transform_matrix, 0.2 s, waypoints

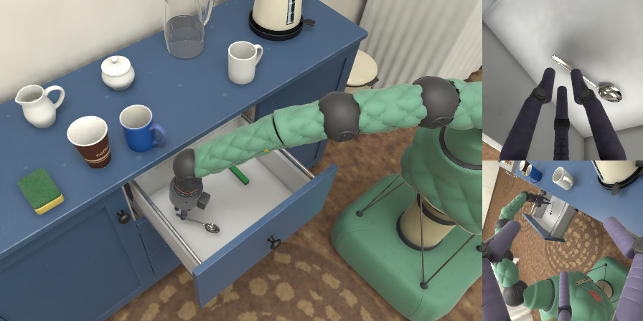R 461 -40 578, 25 81 -53, 85 -45 -28, 102. L 438 767 51, 15 6 -99, -9 -99 -7, 24. Camera -70 1036 1075, 43 -40 -81, -65 -76 4
right matrix: 0.467 0.848 0.253 0.461 0.379 -0.450 0.809 -0.040 0.799 -0.282 -0.531 0.578; gripper: 0.102
left matrix: 0.985 -0.095 0.146 0.438 -0.104 -0.993 0.060 0.767 0.139 -0.074 -0.988 0.051; gripper: 0.024

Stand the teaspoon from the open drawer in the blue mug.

right matrix: 0.466 0.848 0.253 0.461 0.379 -0.449 0.809 -0.040 0.800 -0.281 -0.530 0.578
left matrix: 0.988 -0.064 0.139 0.442 -0.074 -0.995 0.067 0.768 0.134 -0.077 -0.988 0.048
